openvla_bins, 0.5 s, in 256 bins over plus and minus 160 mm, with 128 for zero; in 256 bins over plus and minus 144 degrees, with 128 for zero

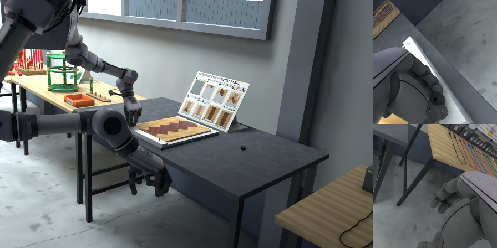R -106 181 947, -7 95 30, 97 0 23, 56, tips 15 11 124, 24 82 125, 5 82 125, -11 40 66, -27 38 59. L -291 -2 1787, -7 95 31, -57 -29 77, 18, tips 15 -30 124, 22 -62 126, 5 -63 125, -12 -42 56, -28 -39 51. Base. Camera 613, 7 -95 -30

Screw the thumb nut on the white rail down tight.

128 128 128 128 128 128 149 128 128 128 128 128 128 128 128 128 128 128 128 128 128 128 128 128 129 125 169 142 9 128 128 128 128 128 128 128 128 128 128 128 128 128 128 128 128 128 128
